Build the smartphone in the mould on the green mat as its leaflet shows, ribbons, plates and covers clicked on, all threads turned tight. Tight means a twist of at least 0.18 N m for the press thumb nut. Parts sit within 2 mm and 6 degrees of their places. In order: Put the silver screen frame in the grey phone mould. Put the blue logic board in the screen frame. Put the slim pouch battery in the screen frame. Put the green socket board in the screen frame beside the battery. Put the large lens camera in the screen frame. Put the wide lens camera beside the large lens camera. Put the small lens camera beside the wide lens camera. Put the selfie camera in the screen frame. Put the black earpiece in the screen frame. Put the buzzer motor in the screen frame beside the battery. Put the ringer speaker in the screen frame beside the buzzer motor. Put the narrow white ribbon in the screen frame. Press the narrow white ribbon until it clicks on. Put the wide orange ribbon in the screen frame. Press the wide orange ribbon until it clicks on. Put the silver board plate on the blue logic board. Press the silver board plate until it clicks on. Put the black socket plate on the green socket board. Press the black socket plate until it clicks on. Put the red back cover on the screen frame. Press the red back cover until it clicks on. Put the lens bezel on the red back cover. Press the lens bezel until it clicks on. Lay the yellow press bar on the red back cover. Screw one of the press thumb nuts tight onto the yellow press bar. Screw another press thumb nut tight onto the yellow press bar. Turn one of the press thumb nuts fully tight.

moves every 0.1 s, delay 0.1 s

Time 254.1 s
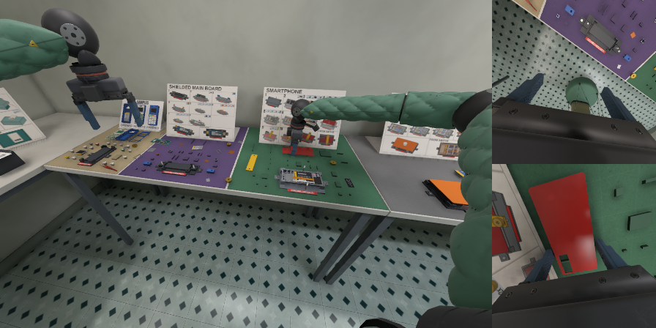C538 R564620435500600500482500402080e648535345 L406554368500600500598500518110e322526277

R500498499500500500497
R500499499500500500497
R500499499501500500497
R501499499501500500497
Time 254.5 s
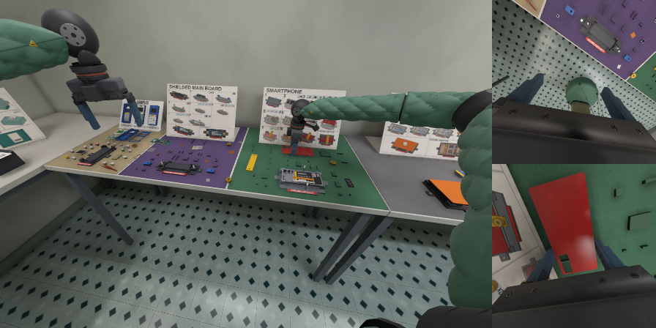C538 R564620435500600500482500402076e649535345 L406554368500600500598500518110e322526277

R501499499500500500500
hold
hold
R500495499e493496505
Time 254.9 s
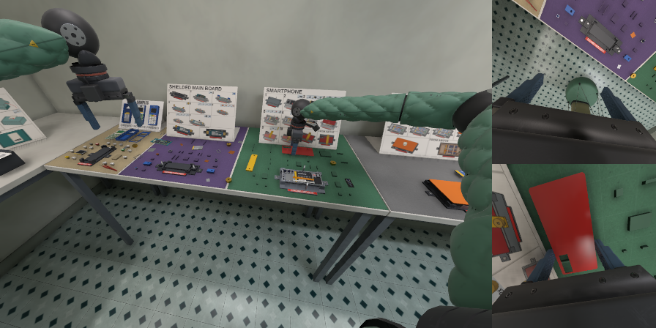C538 R564620435500600500482500402075e649535345 L406554368500600500598500518110e322526277

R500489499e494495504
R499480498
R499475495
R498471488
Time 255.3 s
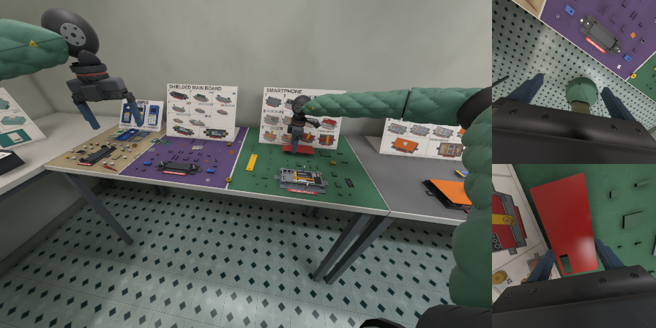C538 R564613435500600500482500402076e649531343 L406554368500600500598500518110e322526277

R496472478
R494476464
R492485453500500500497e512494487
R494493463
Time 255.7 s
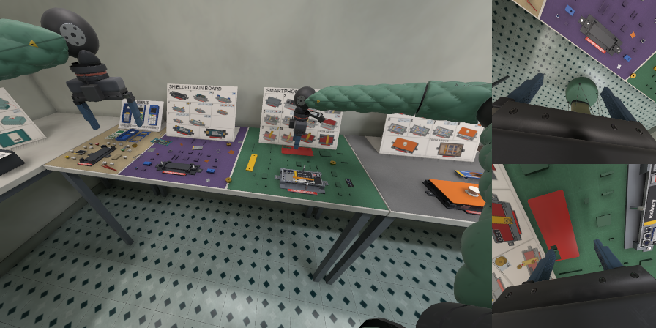C538 R562604424500600501482501402073e654529339 L406554368500600500598500518110e322526277

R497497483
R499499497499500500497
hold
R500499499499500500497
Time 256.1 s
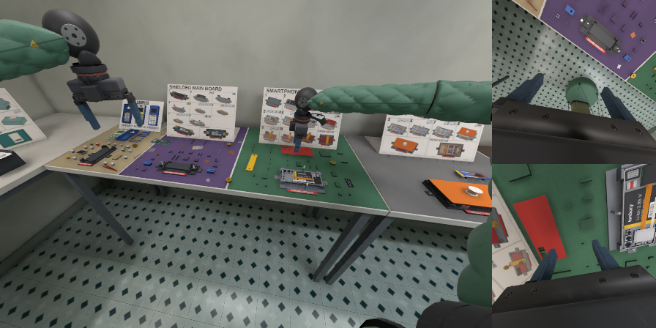C538 R561603417500600500482500402067e657528336 L405554368500600500598500518110e322526277

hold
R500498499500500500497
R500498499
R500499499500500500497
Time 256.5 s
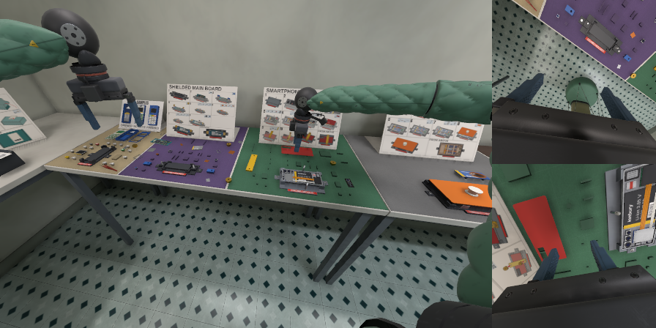C538 R561603417500600500482500402061e656528336 L405554368500600500598500518110e322526277

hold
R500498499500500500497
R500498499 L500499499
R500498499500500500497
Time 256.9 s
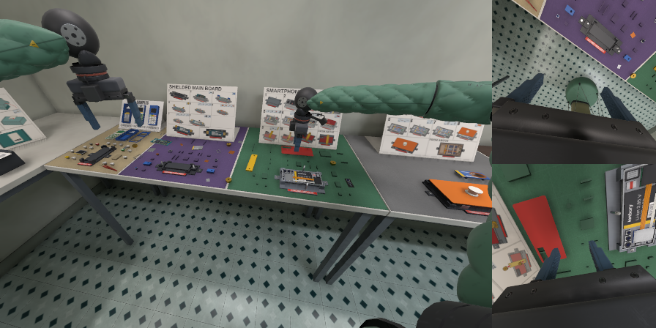C538 R561603417500600500482500402055e656528336 L405554368500600500598500518110e322526277

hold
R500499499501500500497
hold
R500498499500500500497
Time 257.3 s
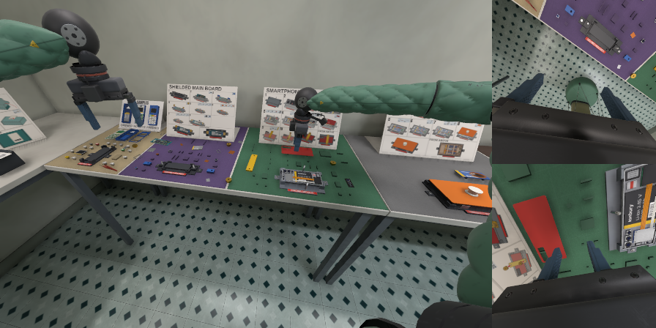C538 R561603417500600500482500402049e657528336 L405555368500600500598500518110e322526277

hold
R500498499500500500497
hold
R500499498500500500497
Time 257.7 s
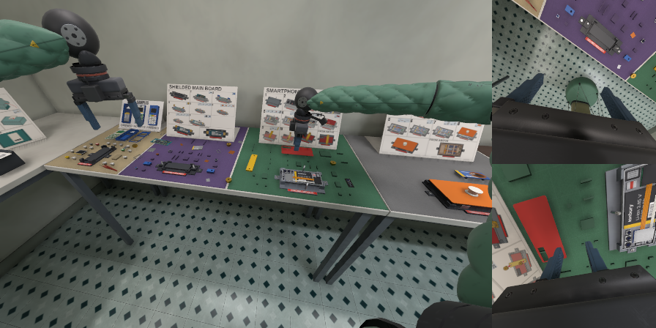C538 R561603417500600500482500402043e657528336 L405555368500600500598500518110e322526277

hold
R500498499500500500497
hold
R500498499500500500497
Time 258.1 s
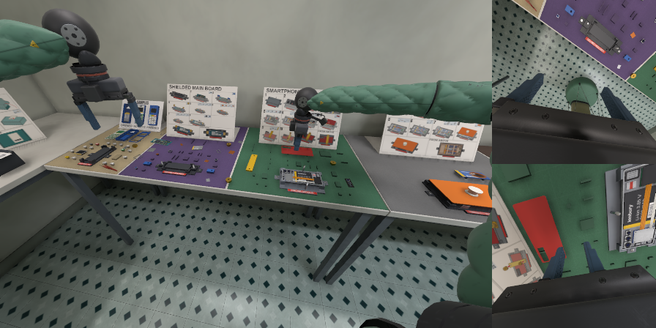C538 R561603417500600500482500402037e657528336 L405555368500600500598500518110e322526277

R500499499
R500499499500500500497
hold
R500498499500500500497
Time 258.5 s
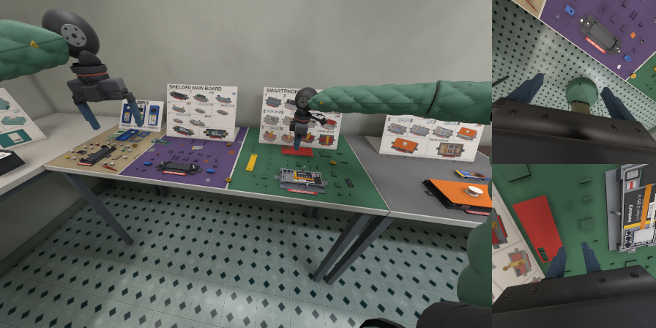C538 R561603417500600500482500402031e657528336 L405555368500600500598500518110e322526277

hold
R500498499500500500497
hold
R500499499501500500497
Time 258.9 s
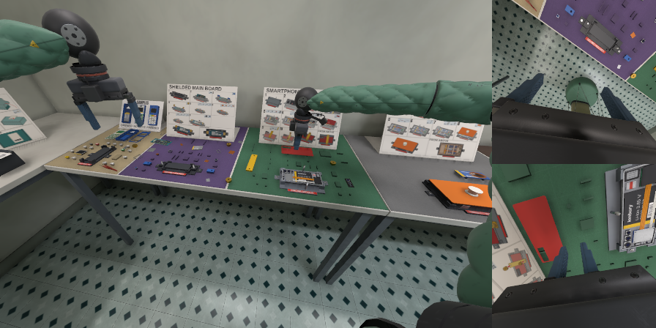C538 R561603417500600499482499402025e657528336 L405555368500600500598500518110e322526277

R500499501501500500540
R502500505500500500540
R505502513500500500540
R508504521500500500540
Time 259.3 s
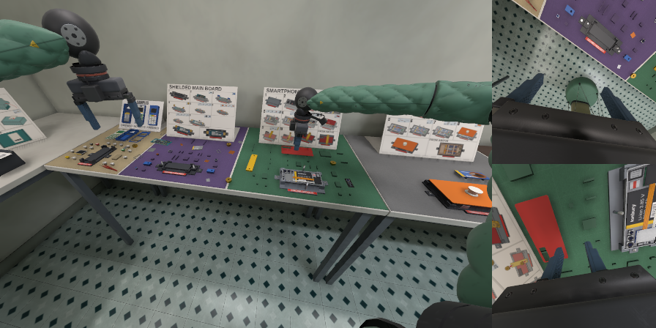C538 R562604420500600500482500402062e656529337 L405554368500600500598500518110e322526277

R510509526500500500522
R511514528
R509516523e486507515
R506517516e487505513
